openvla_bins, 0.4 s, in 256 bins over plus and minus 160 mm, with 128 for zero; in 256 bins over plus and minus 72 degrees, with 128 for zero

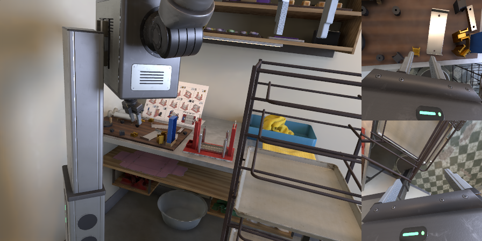R 269 -204 603, -10 94 32, 45 33 -83, 110. L -244 1 1454, 9 77 63, 81 31 -50, 41. Base. Camera 1423, 10 -94 -32

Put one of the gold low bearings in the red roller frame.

128 128 128 128 128 128 255 110 153 141 135 123 119 95 128 128 128
